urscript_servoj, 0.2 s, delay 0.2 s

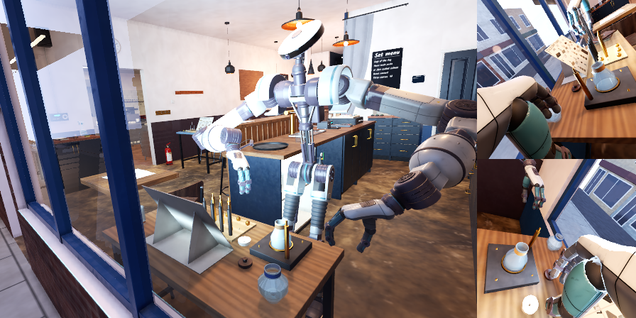R joints 54 48 -63 128 47 -61 21, 509 -34 967, 4 4 -100, 62 78 5, 37, tips 21 29 153, 34 87 154, 9 86 154. L joints 31 74 -43 93 128 -44 -78, 569 431 892, 13 -23 -96, -47 84 -27, 68, tips 21 -14 153, 34 -102 155, 9 -102 154. Torso joints 554. Base. Camera 1310 658 1338, -73 -65 -22, -65 76 -6
servoj([0.9408, 0.8396, -1.1049, 2.2268, 0.8174, -1.0714, 0.3583]) # right
rq_move(176) # right
set_thumb([0.021, 0.029, 0.153]) # right
set_index([0.034, 0.087, 0.154]) # right
set_middle([0.009, 0.086, 0.154]) # right
servoj([0.5448, 1.2918, -0.7477, 1.6306, 2.2382, -0.7623, -1.3647]) # left
rq_move(110) # left
set_thumb([0.021, -0.014, 0.153]) # left
set_index([0.034, -0.102, 0.155]) # left
set_middle([0.009, -0.102, 0.154]) # left
set_torso([0.554])
set_base([0.000, 0.000, 0.0000])

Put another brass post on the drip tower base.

servoj([0.8343, 1.0426, -1.0823, 2.2448, 0.8565, -0.8955, 0.2715]) # right
rq_move(177) # right
set_thumb([0.022, 0.029, 0.153]) # right
set_index([0.034, 0.086, 0.154]) # right
servoj([0.5462, 1.2913, -0.7485, 1.6298, 2.2360, -0.7633, -1.3629]) # left
rq_move(109) # left
